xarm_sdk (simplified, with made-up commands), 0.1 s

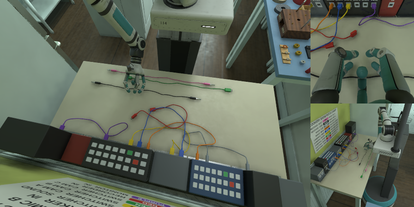R 353 -198 44, 82 1 -57, -45 -59 -66, 39, tips 0 -28 146, 27 -9 147, 20 27 147, 12 -17 93, -33 -10 147. Base. Camera 707 60 735, -39 -15 -91, -22 97 -7
arm.set_servo_cartesian([353.0, -198.1, 44.2, -130.8, -28.8, -66.5])
arm.set_gripper_position(211)
arm.move_thumb(0.0, -28.3, 146.5)
arm.move_index(27.3, -9.2, 146.7)
arm.move_middle(20.0, 27.4, 147.4)
arm.move_ring(12.0, -16.9, 92.9)
arm.move_little(-32.8, -10.4, 147.3)
base.move(0.0, 0.0, 0.0)

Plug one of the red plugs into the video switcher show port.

arm.set_gripper_position(191)
arm.move_thumb(0.0, -28.0, 146.8)
arm.move_index(27.4, -9.1, 145.9)
arm.move_middle(16.1, 22.5, 148.4)
arm.move_ring(11.9, -16.8, 92.9)
arm.move_little(-26.4, -8.5, 148.3)
